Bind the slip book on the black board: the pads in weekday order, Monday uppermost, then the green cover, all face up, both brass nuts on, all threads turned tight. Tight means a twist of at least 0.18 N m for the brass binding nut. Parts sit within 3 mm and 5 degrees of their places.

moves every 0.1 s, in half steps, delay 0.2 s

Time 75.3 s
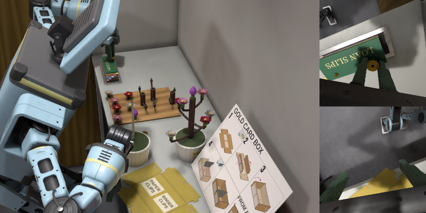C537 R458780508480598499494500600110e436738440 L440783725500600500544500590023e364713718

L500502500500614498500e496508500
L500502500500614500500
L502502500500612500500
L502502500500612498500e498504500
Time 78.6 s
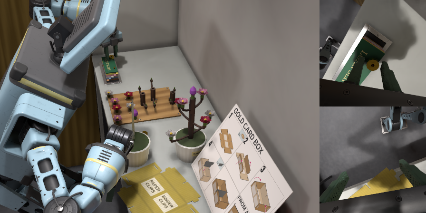C537 R458780508480598499494500600110e436738440 L440783725500600500576500565036e364713718

L500500500500394500500
L500500500500394500500
L500500500500394500500e500500500
L500500500500394498500
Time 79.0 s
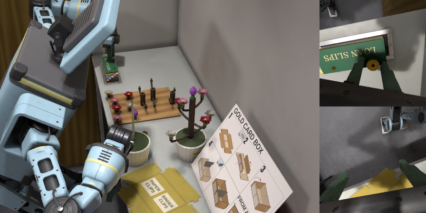C537 R458780508480598499494500600110e436738440 L440783725500600500508500600036e364713718

L500500500498394498500
L500500500498394500500
L500500500500394500500e502498500
L500500500500394500500
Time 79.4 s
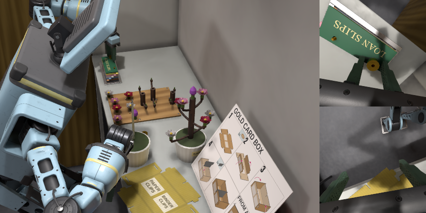C537 R458780508480598499494500600110e436738440 L440783725500600500435500576036e364712718

L500500500500394500500
L500500500500392500500e500498500
L500500500500392498500
L500500500500394498500
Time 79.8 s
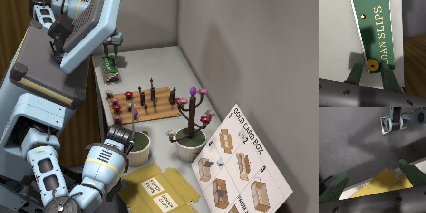C537 R458780508480598499494500600110e436738440 L440783725500600500400500508036e365711718

L500500500498394500500e500498500
L500500500498402500500
L500500500500438500500
L500500500500476500500
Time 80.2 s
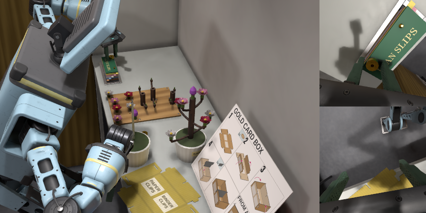C537 R458780508480598499494500600110e436738440 L440783725500600500424500435036e365710717

hold
hold
L500500500500502500480
hold
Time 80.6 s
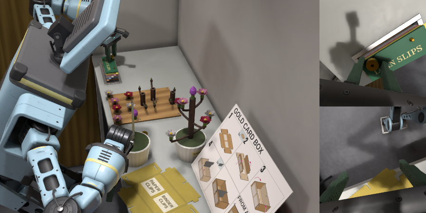C537 R458780508480598499494500600110e436738440 L440783725500600500446500416036e365710717

hold
hold
L500500500500506500500
L500500500500544500492
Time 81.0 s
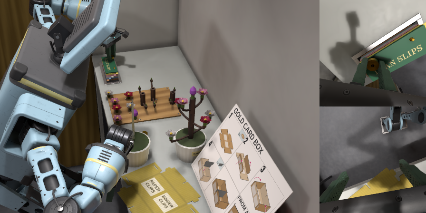C537 R458780508480598499494500600110e436738440 L440783725500600500445500416023e365710717

L500500500500584500500e498504500
L500500500502602500500
L500500500502604500500e496510501
L500500502502606500500
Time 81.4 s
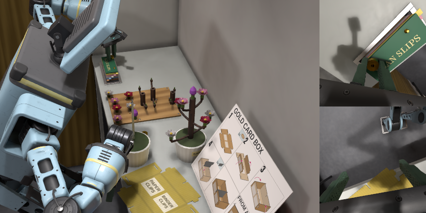C537 R458780508480598499494500600110e436738440 L440783725500600500422500437023e365710717

L500500502502606500500
L500500500502606500500e498504500
L500500500502606500500
L500500500502608500500
